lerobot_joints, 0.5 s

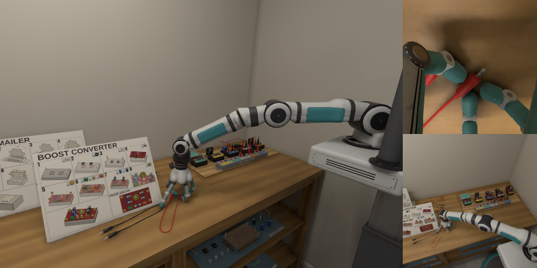R joints -48 84 35 0 60 -165, 554 543 2, 1 1 -100, -85 -53 -1, 23, tips 0 -20 132, 110 -36 132, 12 16 132, -11 15 132, -110 -36 132. Torso joints 814. Base. Camera -203 1024 570, 76 -59 -28, -60 -80 4
{"j1.pos": -47.7, "j2.pos": 84.1, "j3.pos": 35.1, "j4.pos": -0.1, "j5.pos": 59.9, "j6.pos": -164.5, "grip.pos": 14, "thumb_x.pos": 0.0, "thumb_y.pos": -19.8, "thumb_z.pos": 132.0, "index_x.pos": 110.4, "index_y.pos": -35.6, "index_z.pos": 131.6, "middle_x.pos": 11.6, "middle_y.pos": 15.9, "middle_z.pos": 132.1, "ring_x.pos": -11.2, "ring_y.pos": 15.2, "ring_z.pos": 132.1, "little_x.pos": -109.9, "little_y.pos": -35.8, "little_z.pos": 131.8, "t1.pos": 813.9, "forward.pos": 0.0, "left.pos": 0.0, "turn_left.pos": 0.0}

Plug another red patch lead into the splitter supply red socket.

{"j1.pos": -47.7, "j2.pos": 84.1, "j3.pos": 35.1, "j4.pos": -0.1, "j5.pos": 59.9, "j6.pos": -164.5, "grip.pos": 5, "thumb_x.pos": 0.0, "thumb_y.pos": -13.6, "thumb_z.pos": 132.6, "index_x.pos": 113.3, "index_y.pos": -36.4, "index_z.pos": 128.9, "middle_x.pos": 7.2, "middle_y.pos": 9.9, "middle_z.pos": 132.6, "ring_x.pos": -7.7, "ring_y.pos": 10.4, "ring_z.pos": 132.3, "little_x.pos": -112.9, "little_y.pos": -36.5, "little_z.pos": 129.3, "t1.pos": 813.9, "forward.pos": 0.1, "left.pos": -0.2, "turn_left.pos": 0.0}
